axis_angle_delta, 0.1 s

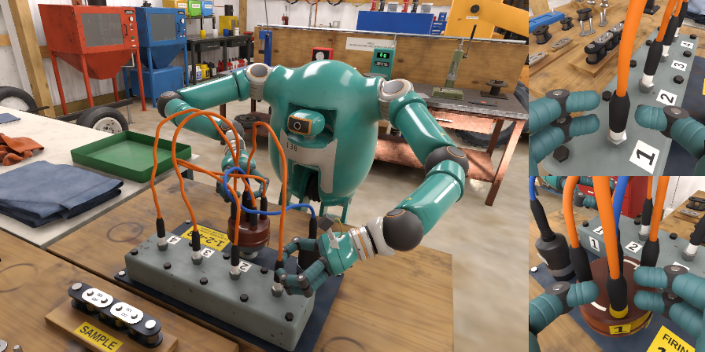R 520 -14 155, 69 60 -41, 66 -75 3, 28, tips 0 -23 129, 12 21 131, -12 22 131. L 691 150 136, 43 -81 -41, -89 -46 -1, 28, tips 0 23 129, 12 -22 130, -12 -22 131. Base. Camera 1149 331 576, -81 -38 -44, -45 89 4

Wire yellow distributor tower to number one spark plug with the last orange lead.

right position: -0.6 -0.5 0.4; rotation: 0.01 1.00 -0.10 0.2; gripper: 2.8; thumb: 0.0 0.0 0.1; index: 0.0 0.0 0.0; middle: 0.0 0.0 0.0
left position: -0.3 0.6 0.4; rotation: 0.06 0.99 0.09 0.2; gripper: 2.8; thumb: 0.0 0.0 0.0; index: 0.0 0.0 0.0; middle: 0.0 0.0 0.0
base: 0.0 0.0 0.0
